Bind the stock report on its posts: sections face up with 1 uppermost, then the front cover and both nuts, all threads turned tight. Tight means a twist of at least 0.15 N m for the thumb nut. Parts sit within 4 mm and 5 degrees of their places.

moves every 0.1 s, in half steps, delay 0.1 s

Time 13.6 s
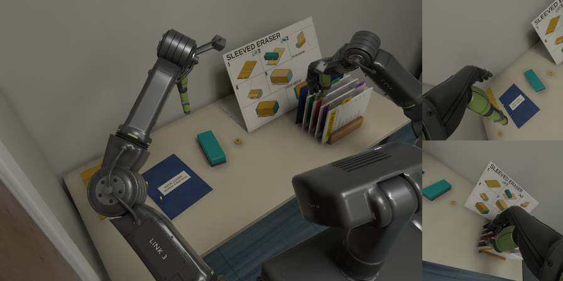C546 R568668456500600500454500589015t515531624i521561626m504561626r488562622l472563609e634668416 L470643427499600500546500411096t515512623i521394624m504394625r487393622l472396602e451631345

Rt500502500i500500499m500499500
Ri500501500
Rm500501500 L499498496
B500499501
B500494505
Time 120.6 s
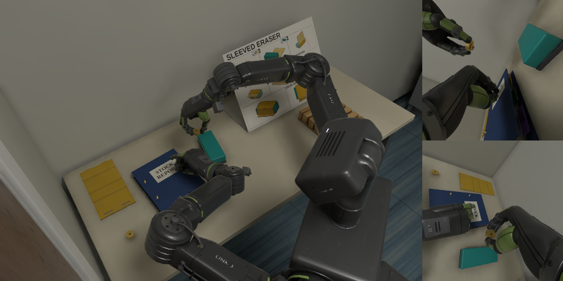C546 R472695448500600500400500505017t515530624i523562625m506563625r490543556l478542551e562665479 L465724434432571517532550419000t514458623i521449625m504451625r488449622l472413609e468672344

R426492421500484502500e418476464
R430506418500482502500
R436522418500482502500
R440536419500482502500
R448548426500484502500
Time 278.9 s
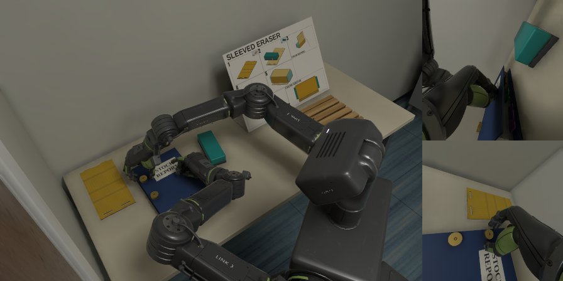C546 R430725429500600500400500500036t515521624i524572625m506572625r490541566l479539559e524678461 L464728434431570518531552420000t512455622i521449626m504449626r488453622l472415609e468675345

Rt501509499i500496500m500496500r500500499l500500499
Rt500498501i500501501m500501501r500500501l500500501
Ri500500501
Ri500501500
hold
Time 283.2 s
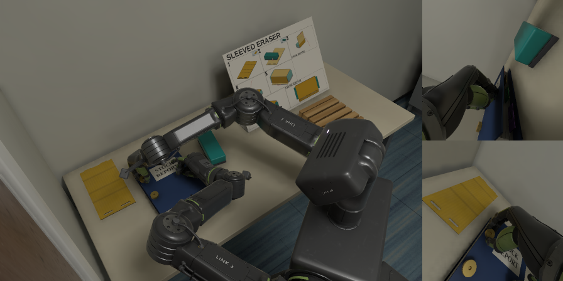C546 R430725429500600500430500571016t514531624i525561625m506563625r490543556l478541551e515673448 L465728434431570518531552420000t512454622i521449626m504449626r488453622l472415609e468675345

hold
hold
Rt508522492i497491497m499490496
Rt502508498i499497499m500497499
R499496504t499499500i500501500m500501500
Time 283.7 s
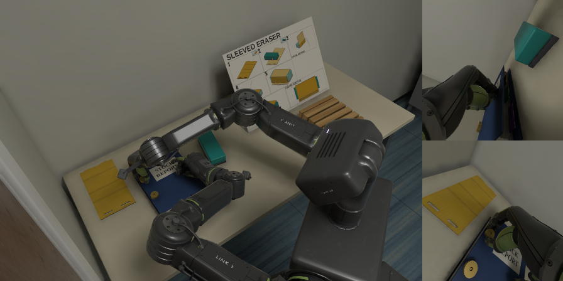C546 R430725429500600500430500572017t515531624i524562625m506563625r490543556l478541551e515672448 L465728434431570518531552420000t512454622i521449626m504449626r488453622l472415609e468675345

hold
R500492502t500498500i500503500m500503500
R500486500t501496499i500505500m500505500
R500480500t501492499i500510500m500508500r500500503l501498503
R503478495500498500500i499507500r500499504l500498505
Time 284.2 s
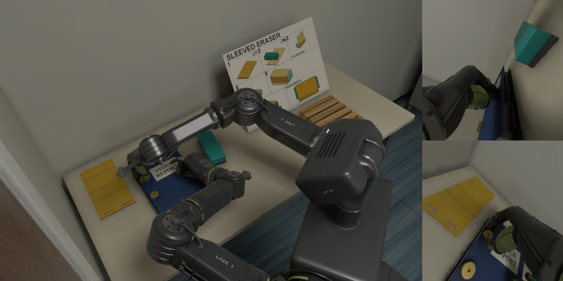C546 R430723430500600501431500572029t515525624i525568625m506568625r490543557l478541551e515671447 L465728434431570518531552420000t512454622i521449626m504449626r488453622l472415609e468675345

R512482483500490500500t500496500r500498507l500499504e510482506
R521490468500480500500r500499504l500499505
R527494459500472500500t500501500r500500503
R532496454498470499500r500500502l501500504
R531498456498470500500r500500502l501500502
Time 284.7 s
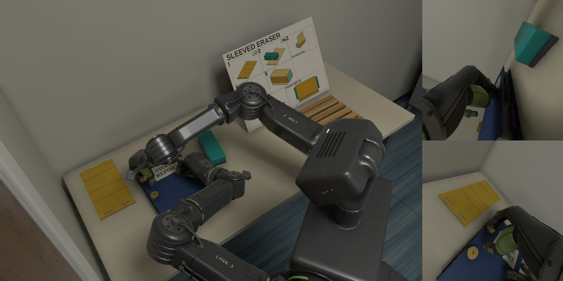C546 R436720421500600500418500558036t515521624i524572625m506572625r490541563l478539558e519668451 L465728434431570518531552420000t512454622i521449626m504449626r488453622l472415609e468675345

R528500461500472500500
R523500466500478500500r500499501
R518502471500482500500r500499501
R510508483500490498500
R505516495
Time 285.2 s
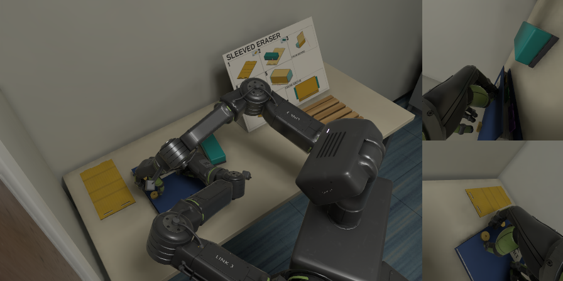C546 R441721413500600501409500541036t515521624i524572625m506572625r490541565l479539560e521668454 L465728434431570518531552420000t512454622i521449626m504449626r488453622l472415609e468675345

R500520500r500500501
R500518500t500499500i500501500
R500512500t500507499i500498500m500497499r500500499l500500499
R502508500t500501500i500499500m500499500r500499500l500501500
Rt500509499i500496500m500496499r500500499l500500499
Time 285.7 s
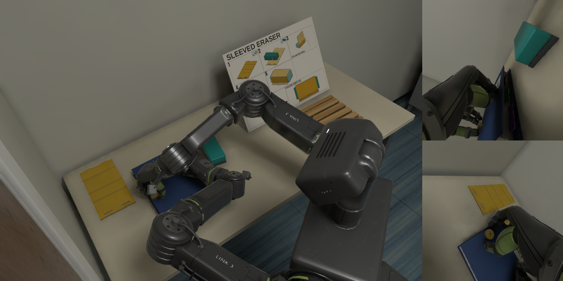C546 R441725413501600500409501541032t515524624i524572625m506571624r490540565l479539559e520670454 L465728434431570518531552420000t512454622i521449626m504449626r488453622l472415609e468675345

R500500500t500498501i500501501m500501501r500500501l500500501
Rt500507499i500497500m500497500r500500499l500500499
Rt500496501i500501500m500502501r500500501l500500501
hold
Rt500495501
hold
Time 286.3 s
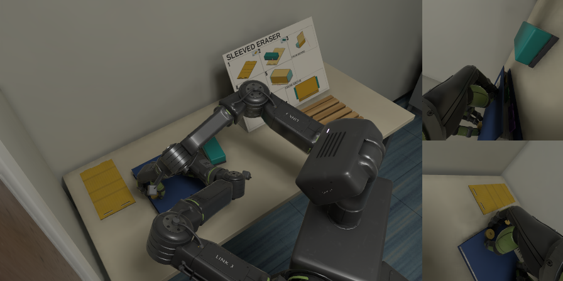C546 R441726413501600500409501541033t515523625i524571625m506571625r490540566l478539560e520670454 L465728434431570518531552420000t512454622i521449626m504449626r488453622l472415609e468675345

hold
R500498498
Rt500506500i500496500m500495500
hold
Rt500506500i500496500m500495500
Rt500505500i500496500m500495500
Rt500500499i500496500m500495500
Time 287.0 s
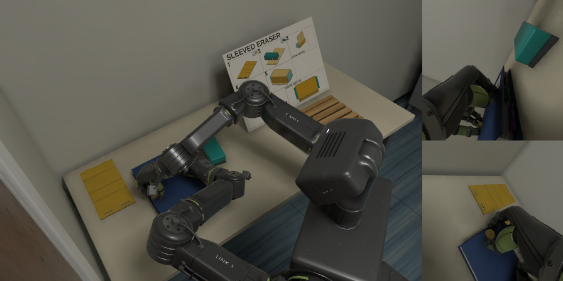C546 R441726413501600500409501541024t515528625i524567625m506566625r490540566l478539560e520670454 L465728434431570518531552420000t512454622i521449626m504449626r488453622l472415609e468675345

Ri500496500m500495500
Ri500495500m500499500
Ri500495500
Rt500499500i500499500m500499499
Rt501510498i499496498m500493497r500500498l501500499
Rt502521494i498491496m499489495r500500497l501500497
Rt502524493i498489496m499488495
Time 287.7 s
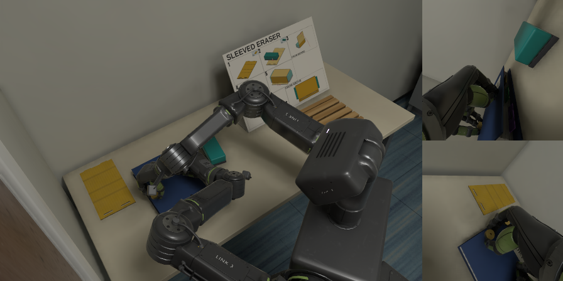C546 R441726413501600500409501541018t515528624i524561625m507561625r490540565l479539559e520670454 L465728434431570518531552420000t512454622i521449626m504449626r488453622l472415609e468675345

R501498498500502500500t501518494i499491497m499491496r500500497l501500497
R502498500500514500500t501517495r500500497l501500497
R500498500500532500500r500500497
R500498500500548500500m500490496r500500497l500500498
R500498500502556500500t503518494r500500497l500500498
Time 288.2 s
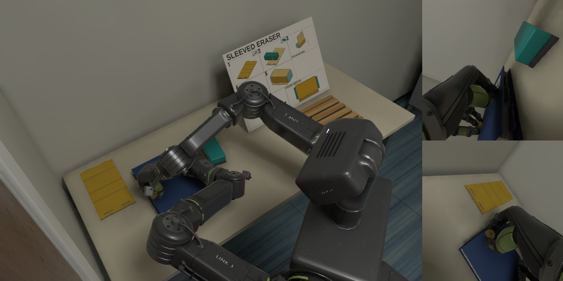C546 R441726413501600500417501555016t513529624i525560625m506561625r490540561l480539555e517669450 L465728434431570518531552420000t512454622i521449626m504449626r488453622l472415609e468675345

R500498500502552500500t506521493i497491497m500488495l500500498
R502498500500540500500t508524491i497490496m499486494r500501498l500501498
R502498500500522500500t510525491i497489496m499485493
R500498498500508500500t511525491i497488495m499487494r499501499l500501499
Ri497487495r499501499l500501499
